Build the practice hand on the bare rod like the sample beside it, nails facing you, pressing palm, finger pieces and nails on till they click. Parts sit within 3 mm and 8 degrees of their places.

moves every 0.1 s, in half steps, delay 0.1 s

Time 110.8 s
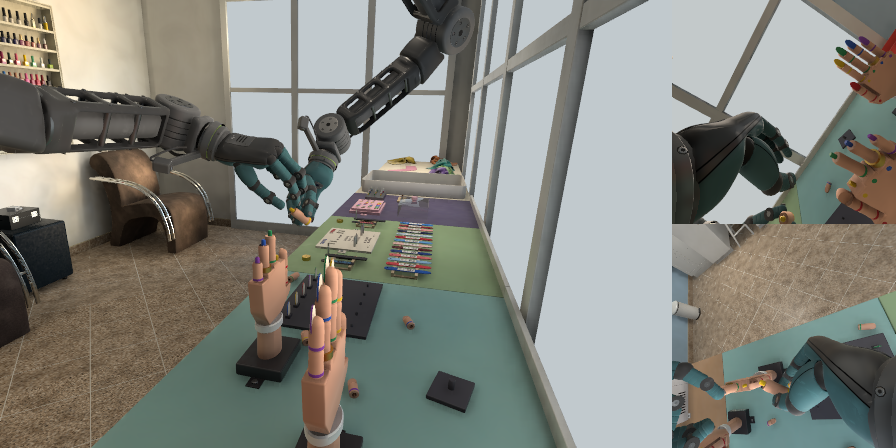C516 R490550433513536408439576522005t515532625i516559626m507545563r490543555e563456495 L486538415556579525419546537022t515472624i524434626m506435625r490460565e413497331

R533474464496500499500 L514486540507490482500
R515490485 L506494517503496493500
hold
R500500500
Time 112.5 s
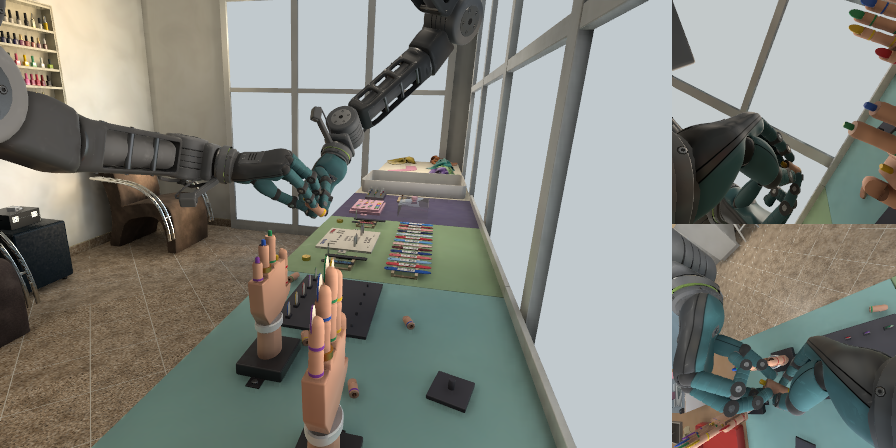C516 R496545426513532406440578518004t515532625i516559626m507545563r490543555e567451494 L492541422569565532428558537011t515468626i525443627m506441626r490460566e420499336

Rt500503499i501497499 Lt501487495i498507497
R500500502t500499500i500501500 Lt501487496i498508497m499507497r500500497
Rt500497500i499503500 Lr500500497
R500498508t500499500i499501500 L498498498498498500500
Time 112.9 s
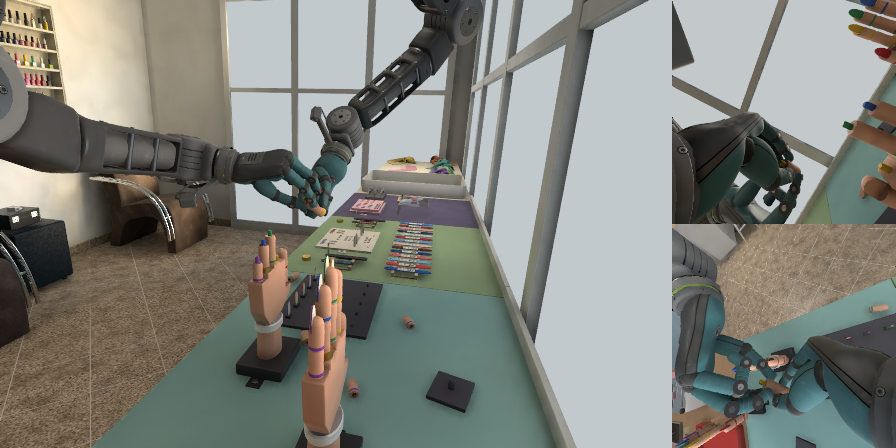C516 R496545426513532406440578518006t516531624i516560626m507545563r490543555e567451494 L492542422569565532427558537009t515466624i524443626m506441625r490460563e420499336

R500492529500498500500t500497500i500502500 L486488491493496508500r500500497
R505490542504494499500t500496500i500505500m500500502r500499503 L476480481488494519500
R525504523519478494500m500498506r500498506 L473486471478488533500r500499497e485486458
R550522494535460491500m500499504r500497507 L478496462469482545500e493484457
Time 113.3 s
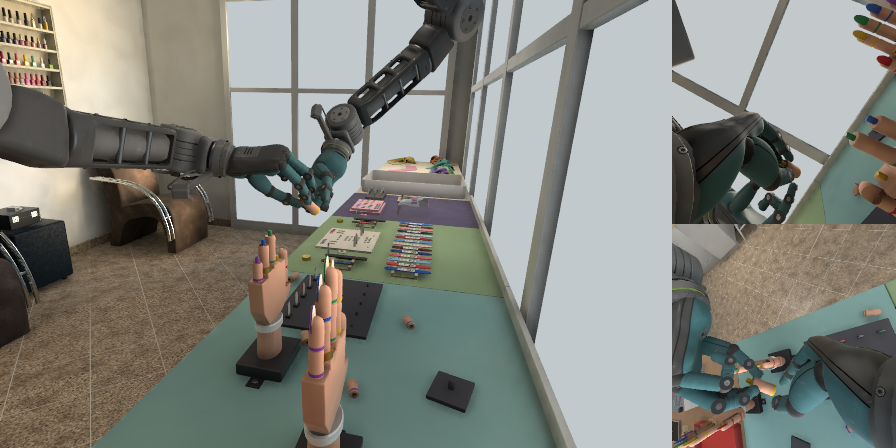C516 R497544431515533407440578518011t515528625i516563626m507545563r490543556e568448495 L489540420563571531423555532009t515466624i524443625m506441625r490460559e418498333

R552528467541454491500m499499507r500498506 L481506459466480552500e501488465
R544530454542454493500r500500505 L482516465466480552500r500499498e510492478
R538532445545452499500m500500505 L485524468467480550500e523496491
R534534436548450504500m500500502 L490530473469482547500e531500502
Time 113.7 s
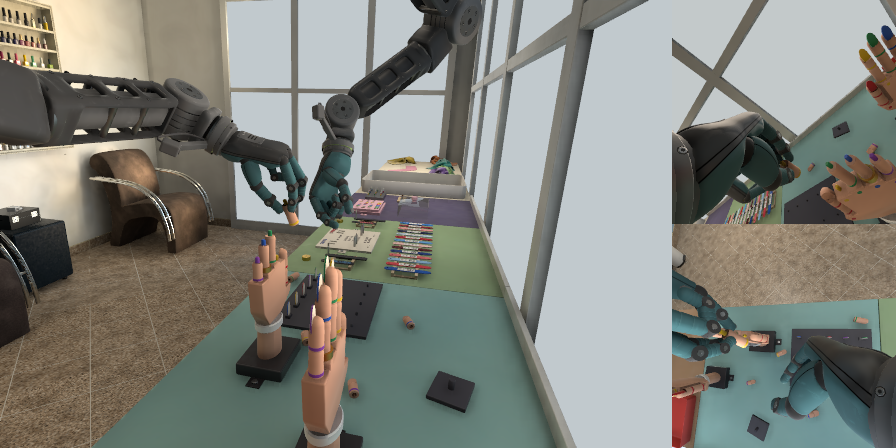C516 R508550427544555429438576520014t515526624i515567626m506544571r490540564e567453494 L483542411529594517404528509009t515466624i524443625m506441625r490459557e418495325

R530536428549452510500m500500502r500500501 L494536483475486536500e528504508
R527538425550454514500 L498538492484492522500e520506510
R523542422547454521500 L500524498494496509500
R520544420543454530500m500500501 L500508498
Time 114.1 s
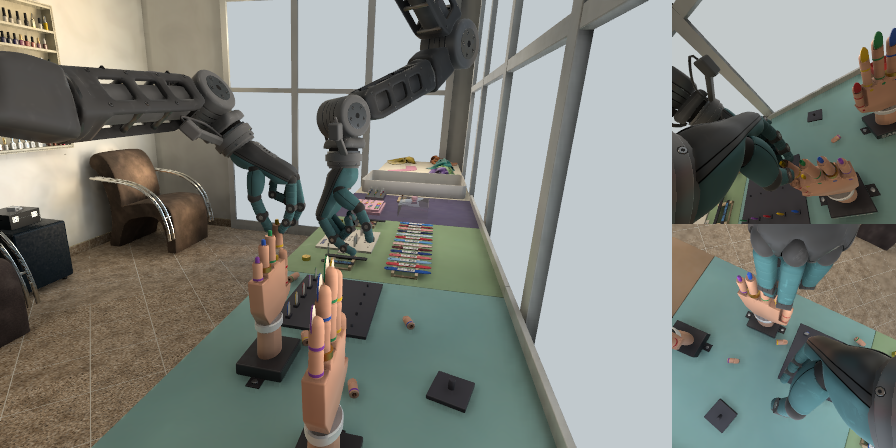C516 R516559413558576472427564522014t515526624i515567626m506543573r490540566e564469483 L481549406502600500400502496009t515466624i524443625m506441625r490458556e424496326

R520548420540456537500
R518550421535458542500
R510556422528458547500e479542429 L500500500
R505566427523460550500e470542433
